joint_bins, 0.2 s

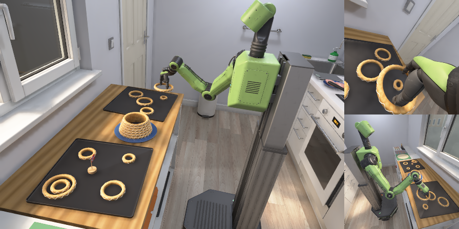R joints 25 28 108 -106 44, 538 -370 136, 2 -1 -100, 65 -76 2, 49, tips 14 5 125, 15 94 127, 6 44 74, -10 40 66. Torso joints 721. Base. Camera 209 1074 758, 15 -86 -49, -97 -22 7

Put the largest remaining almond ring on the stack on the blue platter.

128 128 128 128 128 172 128 128 128 128 128 128 128 128 128 128 128 128 128 127 128 130
